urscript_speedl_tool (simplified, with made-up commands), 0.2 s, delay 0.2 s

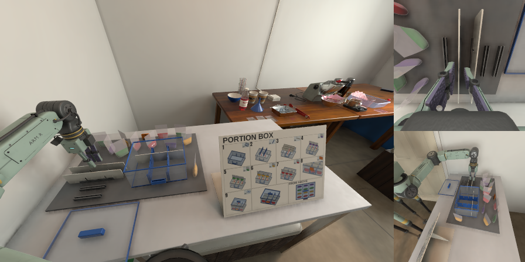R -451 449 379, 0 100 0, 14 0 -99, 20. Base. Camera 542, 0 60 80, 100 0 0

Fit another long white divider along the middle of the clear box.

speedl(in_tool([0.000, -0.002, 0.036, 0.00, 0.00, 0.02]), a=5)
rq_move(213)
set_base([0.000, 0.000, 0.00])
